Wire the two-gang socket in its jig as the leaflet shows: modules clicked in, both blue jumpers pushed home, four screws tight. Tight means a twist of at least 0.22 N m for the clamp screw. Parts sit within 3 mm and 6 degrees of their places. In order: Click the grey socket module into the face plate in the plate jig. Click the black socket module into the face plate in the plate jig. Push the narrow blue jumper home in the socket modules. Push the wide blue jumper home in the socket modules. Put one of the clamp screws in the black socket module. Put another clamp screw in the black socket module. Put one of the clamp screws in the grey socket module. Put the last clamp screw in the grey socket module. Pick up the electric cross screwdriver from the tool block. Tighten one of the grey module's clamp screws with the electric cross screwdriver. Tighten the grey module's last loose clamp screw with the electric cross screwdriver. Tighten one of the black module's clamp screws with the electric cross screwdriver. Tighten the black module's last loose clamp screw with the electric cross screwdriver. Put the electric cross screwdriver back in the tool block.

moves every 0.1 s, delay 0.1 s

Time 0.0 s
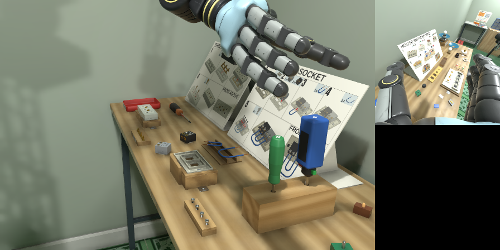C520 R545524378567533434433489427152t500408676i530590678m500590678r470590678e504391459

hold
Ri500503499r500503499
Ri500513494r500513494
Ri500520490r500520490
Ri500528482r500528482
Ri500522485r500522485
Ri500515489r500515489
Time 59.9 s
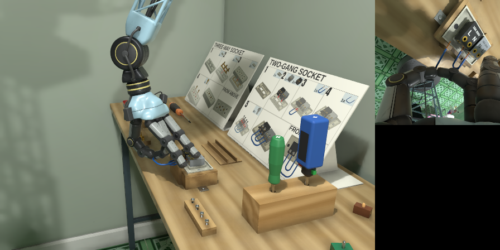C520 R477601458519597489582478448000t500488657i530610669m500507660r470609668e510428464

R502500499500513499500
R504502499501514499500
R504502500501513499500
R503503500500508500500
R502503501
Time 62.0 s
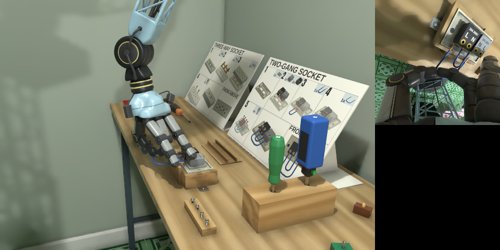C520 R477602462518597485569477431000t500488657i530610669m500507660r470610668e510428464

R501501495499495500500
R502501490497490500500
R502500488497488500500e495499506
R502500490497490500500e495501505
R501500494498494500500e497501503
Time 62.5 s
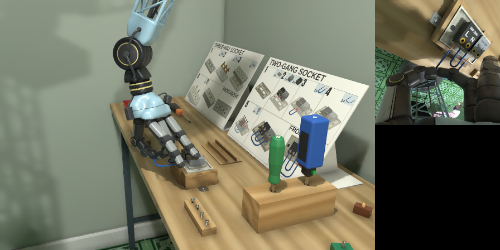C520 R478602458520597484578475443000t500488657i530610669m500507660r470610668e508428466

R501500498
hold
hold
hold
R500501500499500499500
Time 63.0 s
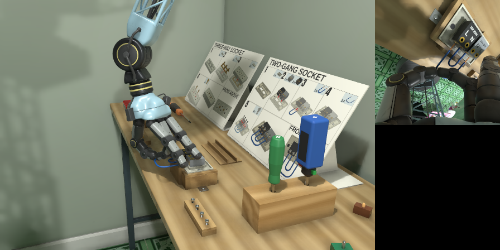C520 R478602457520597484579474445000t500488657i530610669m500507660r470610668e508428466

R501501501499500498500
R502500501
R503500501
R505500501
R506500502
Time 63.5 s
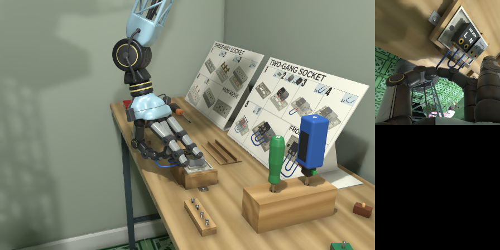C520 R479602458522596483579472445000t500488657i530610669m500507660r470610668e507428468

R507499503
R507499502
R505500501
R503500501
hold
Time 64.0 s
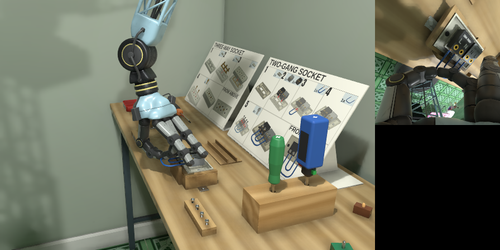C520 R482602459522596483579472445000t500488657i530610669m500507660r470610668e507427468

hold
hold
Rt500501500i500504498m500499500
R500501500t500500501i500501500m500499500
Rt500499500m500501500
Ri500497502
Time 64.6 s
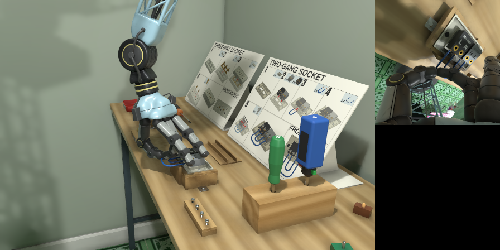C520 R482602459522596483579472445000t500488658i530611668m500507660r470610668e507427468

Rt500498500i500499501m500503500r500502499
R500499500t500494500i500508494m500507500r500508495
R499497500t500495500i500511491r500510493
R498495500t500497500i500507494r500510492
R498492501i500505496r500508494
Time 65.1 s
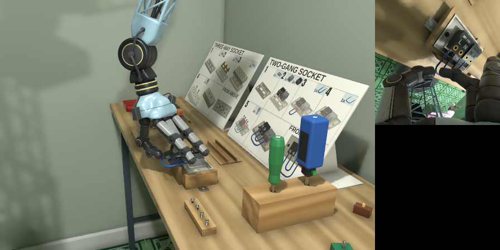C520 R482601459522596483579472445009t500483658i530615665m500514660r470619661e507426468

R499489501i500505496
R501483497500503500500r500503498
R505480490501507501500i500505496
R511486476502516502500i500505496e519484474
R518495464503524503500i500505496e531493458
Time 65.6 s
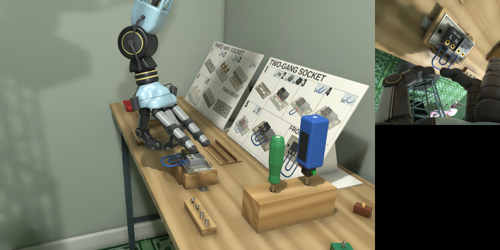C520 R484594455519597482572474436009t500482658i530620661m500515660r470625657e510418462

R521503456505531504500i500505496e533497453
R522506454506534504500e530497453
R522507453507535503500e529499449
R522507452507536502500e530503440
R522507452506535501500i500502498e529505434
